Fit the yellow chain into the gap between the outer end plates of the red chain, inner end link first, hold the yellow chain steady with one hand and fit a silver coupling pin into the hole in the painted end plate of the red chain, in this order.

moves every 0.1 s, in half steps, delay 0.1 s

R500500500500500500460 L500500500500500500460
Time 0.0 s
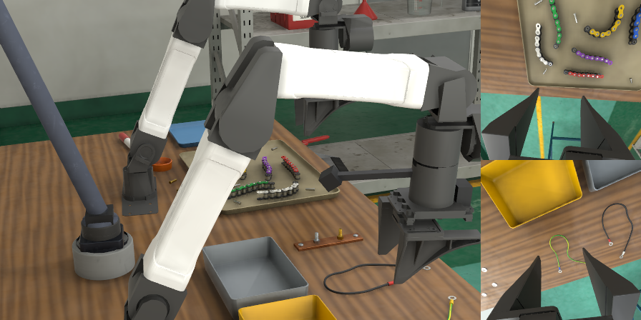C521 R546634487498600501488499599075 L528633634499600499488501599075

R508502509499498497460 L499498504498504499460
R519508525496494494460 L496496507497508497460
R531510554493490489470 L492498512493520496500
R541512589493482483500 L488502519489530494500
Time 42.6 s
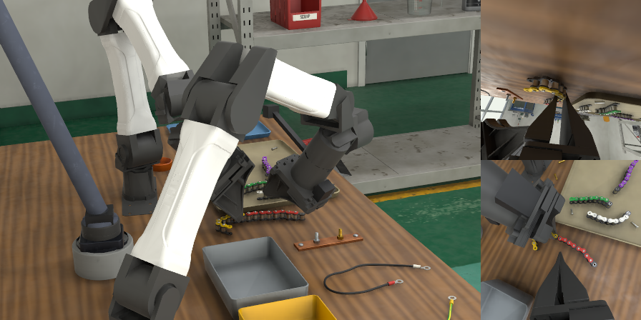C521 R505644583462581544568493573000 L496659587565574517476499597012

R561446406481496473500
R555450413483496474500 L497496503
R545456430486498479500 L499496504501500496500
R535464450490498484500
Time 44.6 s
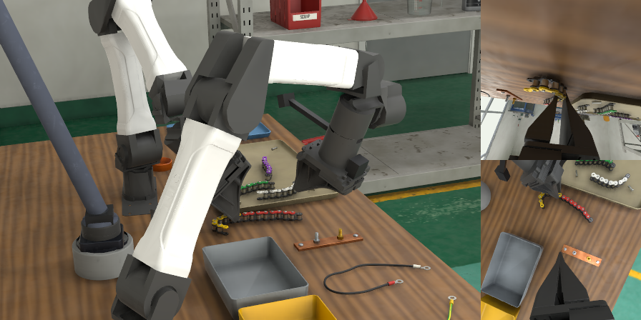C521 R519635561476593528564494576000 L494659587564575517476498597011

L507472492
L507466490494500498500
L509456490494498498500
L511452491496498499500
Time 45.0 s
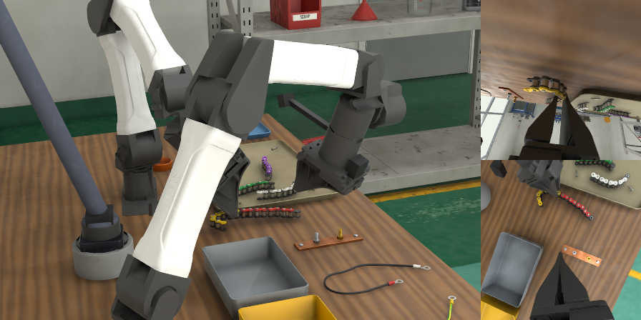C521 R519635561476593528564494576000 L494656587563576516477499597011

L513450494496500499500
L516452497494502498500
L522456497492504498500
L530460497493508496500
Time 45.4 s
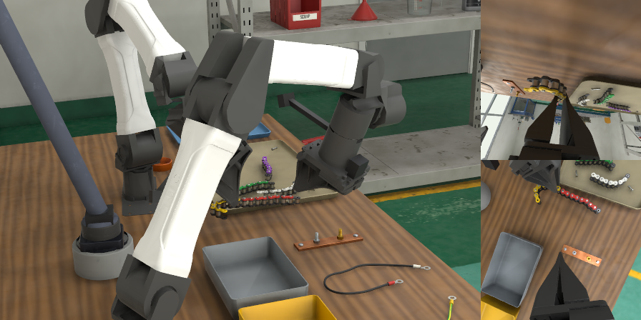C521 R519635561476593528564494576000 L494651588562577516477498597011

L535474503497512497500
L541486511499516497500
L550490516497522497500
L557494520497526497500
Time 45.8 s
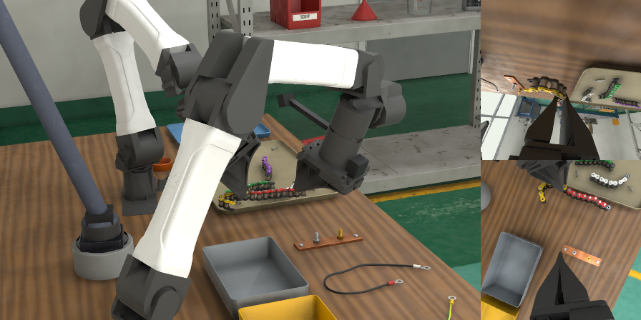C521 R519635561476593528564494576000 L499648589561578511484498599011

L564500531498532499500
L569506535500536500500
L580496540499540497500
L590484541498542493500
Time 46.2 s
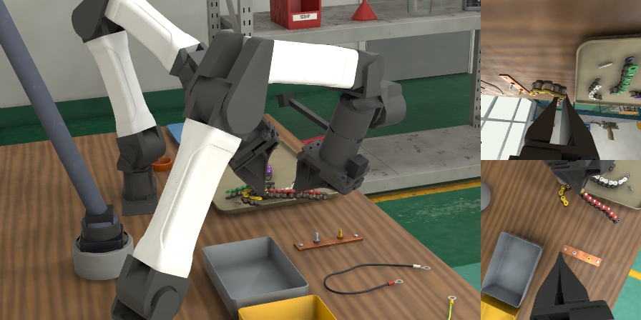C521 R519635561476593528564494576000 L508650595560580500503497600011

L591480550497542491500
L587478557497544491500
L582478566495544490500
L575480574497542491500
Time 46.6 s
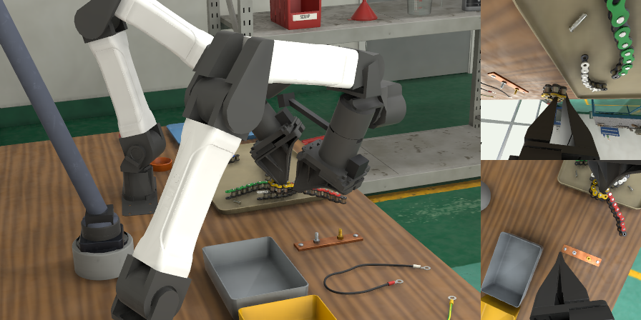C521 R519635561476593528564494576000 L519650605557581485529498596011

L567482580497540491500
L557482585497538491500
L543484589496538492500
L531484592496536492500
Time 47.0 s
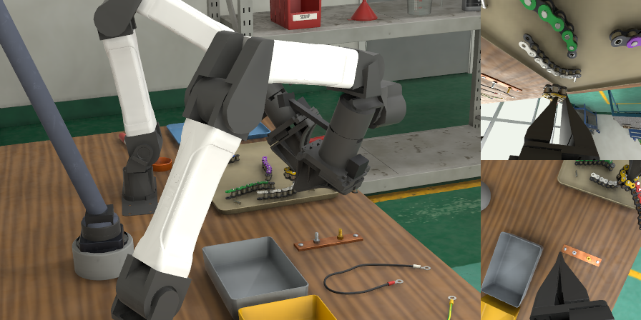C521 R519635561476593528564494576000 L527650618552580471550499587011

L523484593496534492500
L517484592496532492500
L512484588496532492500
L505484582496530492500
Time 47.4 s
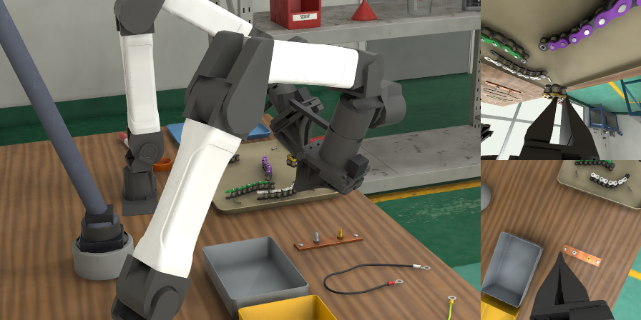C521 R519635561476593528564494576000 L528649632546580462564500577011

L499486575496526492500
L495488570496524492500
L493488563496520492500
L491488556496518494500
